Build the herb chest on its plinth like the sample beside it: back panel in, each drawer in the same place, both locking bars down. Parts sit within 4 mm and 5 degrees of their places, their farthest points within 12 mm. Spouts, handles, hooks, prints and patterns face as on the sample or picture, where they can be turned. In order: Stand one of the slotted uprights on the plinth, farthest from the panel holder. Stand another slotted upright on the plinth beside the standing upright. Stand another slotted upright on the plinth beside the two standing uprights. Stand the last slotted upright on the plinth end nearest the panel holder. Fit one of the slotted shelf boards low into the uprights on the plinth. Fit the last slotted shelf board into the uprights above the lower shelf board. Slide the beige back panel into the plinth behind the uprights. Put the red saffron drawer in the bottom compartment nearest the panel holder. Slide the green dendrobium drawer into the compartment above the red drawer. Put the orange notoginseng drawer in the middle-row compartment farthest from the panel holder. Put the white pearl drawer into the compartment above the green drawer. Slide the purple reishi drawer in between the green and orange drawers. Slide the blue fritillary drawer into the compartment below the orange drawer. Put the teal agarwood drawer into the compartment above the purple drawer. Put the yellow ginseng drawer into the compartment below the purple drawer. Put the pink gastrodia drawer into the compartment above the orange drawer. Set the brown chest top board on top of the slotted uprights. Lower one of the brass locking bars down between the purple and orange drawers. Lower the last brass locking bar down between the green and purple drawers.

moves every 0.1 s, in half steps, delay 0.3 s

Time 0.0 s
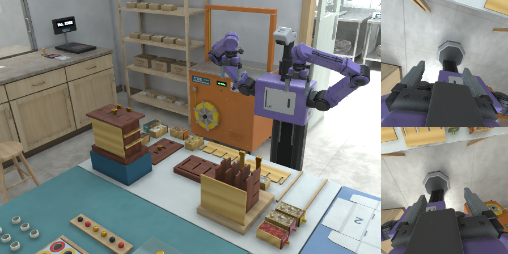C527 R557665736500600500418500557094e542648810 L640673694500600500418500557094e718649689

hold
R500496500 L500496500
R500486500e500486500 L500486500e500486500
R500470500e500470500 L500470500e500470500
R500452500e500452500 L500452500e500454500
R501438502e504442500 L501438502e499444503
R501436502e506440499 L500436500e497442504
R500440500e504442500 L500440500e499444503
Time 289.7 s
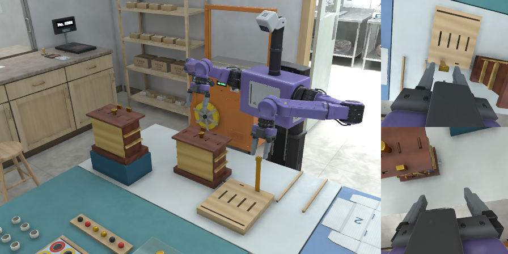C527 R506687683479594472420500560094e502657778 L572699576481595475420500561046e666653586

L500500500500498500460
L500500500500498500460
L500500500500500500471
hold
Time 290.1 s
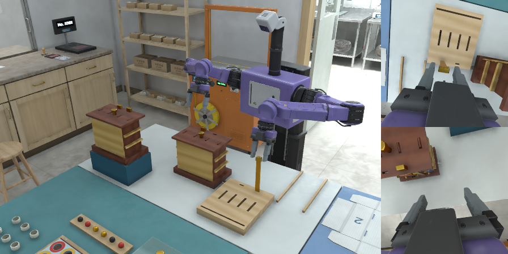C527 R506687683479594472420500560094e502657778 L572701577481595475421500561044e666654586

L500498500
L499480498
L499462498
L499444498
L500442500
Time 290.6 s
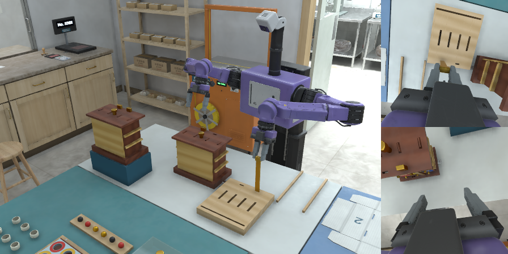C527 R506687683479594472420500560094e502657778 L572701577481595475420500561026e666654586

L501456502
L500476500
hold
hold
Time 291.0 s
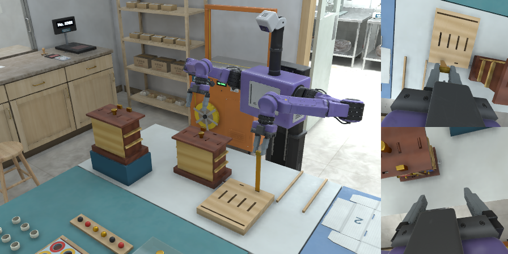C527 R506687683479594472420500560094e502657778 L572693576481595475420500561026e666651587

hold
L494480510e490498498
L487460523
L472432542
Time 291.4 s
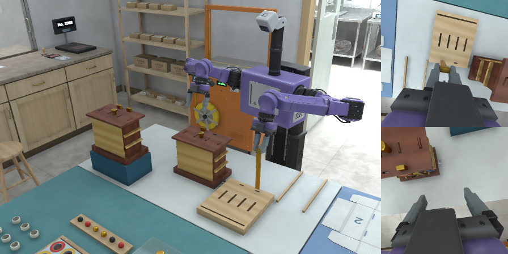C527 R506687683479594472420500560094e502657778 L571691576481595475420500561026e665650587

L460412557
L450398569499500503500
L447394575e436430520
L446394578e435430527
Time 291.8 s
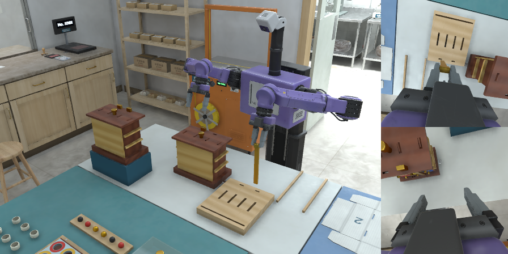C527 R506687683479594472420500560094e502657778 L569685580481595475420500560026e663648587

L446394578498500501500e430430534
L443396577
L440400579496500502500
L434410586497500504500
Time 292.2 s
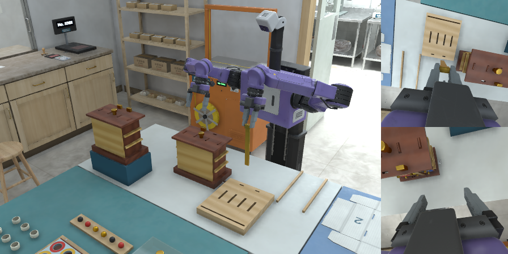C527 R506687683479594472420500560094e502657778 L560667593480595475420499560026e652636590

L429426593e422442558
L425452602e416456559
L420476607e412468561
L419496610e413476563
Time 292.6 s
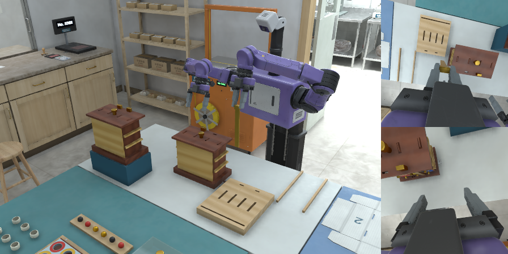C527 R506687683479594472420500560094e502657778 L550651606480594474420500560026e640624598

L419506605e416484564
L433512589499500503500e429492555
L449512567
L472508537
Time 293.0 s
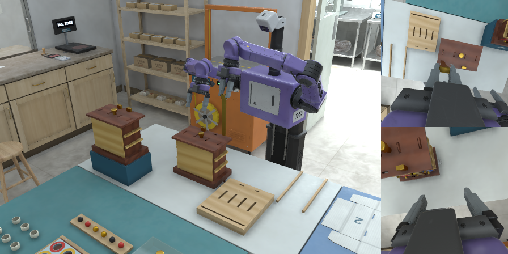C527 R506687683479594472420500560094e502657778 L536647624480594474420500560026e625617609

hold
hold
hold
hold
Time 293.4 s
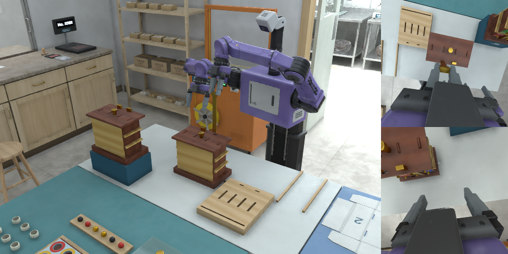C527 R506687683479594472420500560094e502657778 L528648635479594473420499560026e615616617

hold
hold
L503500501
L504504500500502500500
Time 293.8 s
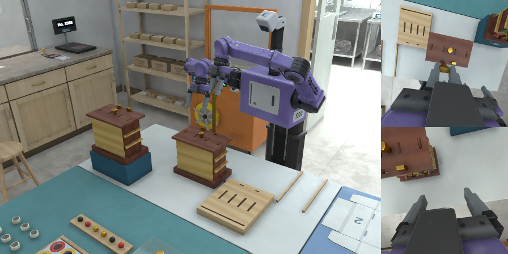C527 R506687683479594472420500560094e502657778 L528649635478594473420499560026e615616618

L504512500
L504518498
L502524499
L500524500
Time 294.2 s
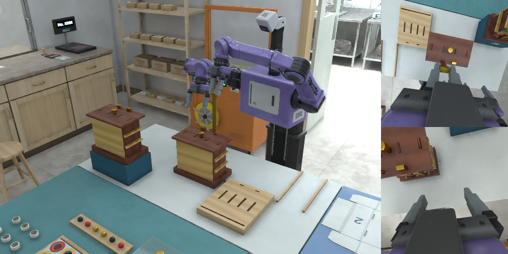C527 R506687683479594472420500560094e502657778 L528649635478594473420499561026e615616617

hold
hold
hold
hold
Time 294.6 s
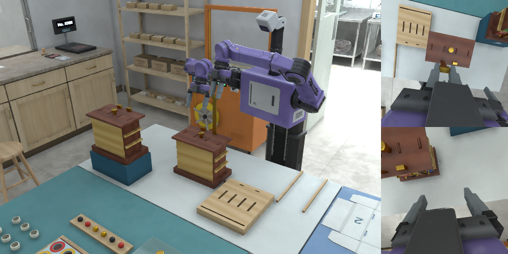C527 R506687683479594472420500560094e502657778 L528653635478594473421499561026e616617616

L501518502
L501538502e496514484
L500572500e493526474
L500592500500500500500e492532468
L502610499e491536469
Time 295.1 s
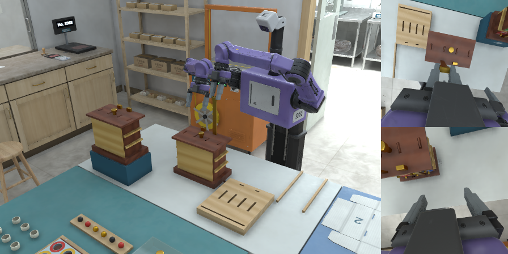C527 R506687683479594472420500560094e502657778 L528655635478594473421499561026e616617616

L503614501e487538471
L503616501e486540473
L503614501e484542477
L501600502e484538481
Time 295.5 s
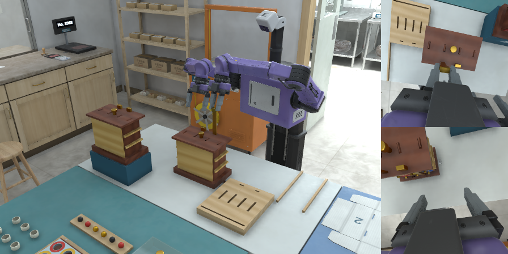C527 R506687683479594472420500560094e502657778 L528671635478594473421499561026e614622611

L503582501e484532486
L501558502
L503544501
L500534500
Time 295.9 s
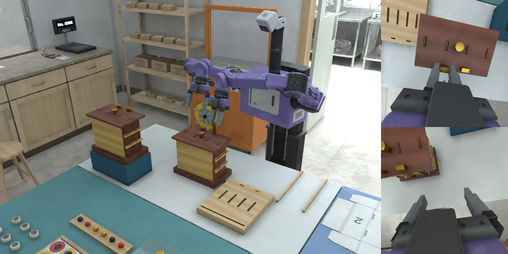C527 R506687683479594472420500560094e502657778 L528689635478594473421499561026e612629606

L500526500
L500516500
hold
L502502499
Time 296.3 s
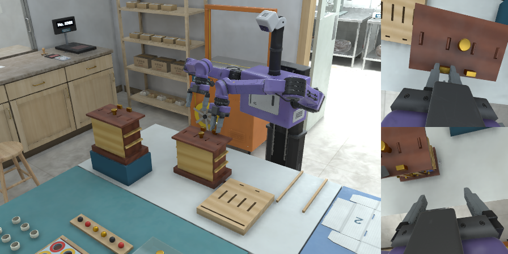C527 R506687683479594472420500560094e502657778 L528697635478594473421499561026e610632605

L502498499
hold
hold
hold
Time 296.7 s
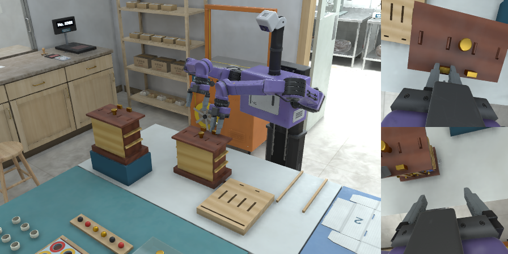C527 R506687683479594472420500560094e502657778 L528698635478594473421499561026e610633605

L500498500500500500520
hold
hold
hold
L502498499
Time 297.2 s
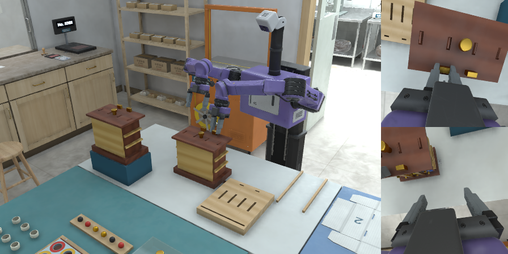C527 R506687683479594472420500560094e502657778 L528698635478594473421499561027e610633605

L502480499
L502458499e507486505
L502432499499506498500e515482503
L507422496499514498540e523484497
L522430482499528498540e542494476
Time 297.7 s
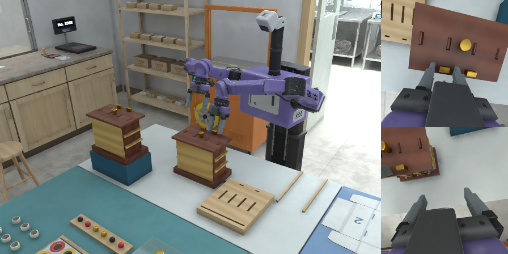C527 R506687683479594472420500560094e502657778 L528697635478594473421499561046e610632605

L541446465501538497540e563506456
L559460449503546496516e581520440
L570462439503548496500e594530438
L579460434501550497500e601534443
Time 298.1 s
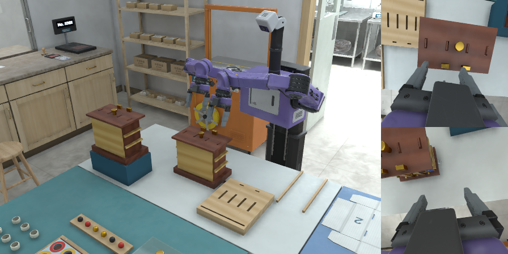C527 R506687684479594472420500560094e502657778 L530685634477594475427500569087e614629605

L581460435501548497500e603536451
L572466443500540496500e589530463
L557474454500530496500e568524476
L534484471
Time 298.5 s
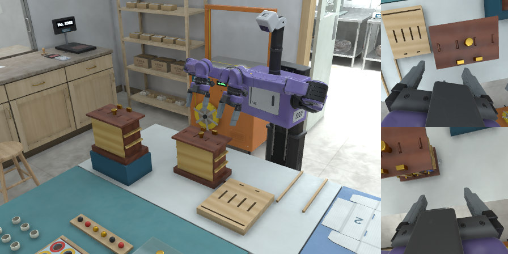C527 R506687683479594472420500560094e502657778 L542678623472595484449500586094e629634595

L516492487501508497500
hold
hold
hold
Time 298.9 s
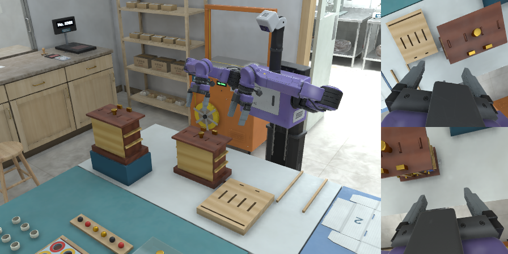C527 R506687683479594472420500560094e502657778 L551674616471595489464500593094e642638589

hold
hold
hold
hold
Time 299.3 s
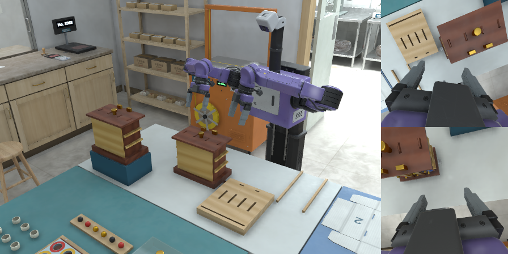C527 R506687683479594472420500560094e502657778 L551673616472595489465500594094e642638589

hold
hold
hold
hold
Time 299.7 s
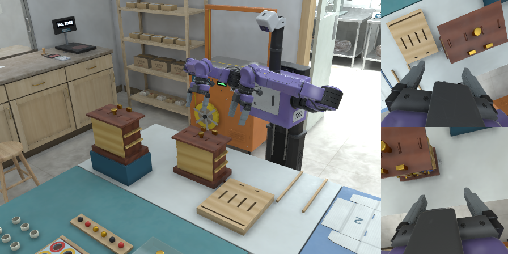C527 R506687683479594472420500560094e502657778 L551673616472595489465500594094e642638589

hold
hold
hold
hold
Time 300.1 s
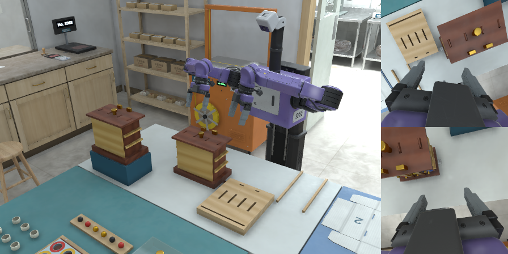C527 R506687683479594472420500560094e502657778 L551673616472595489465500594094e642638589

done
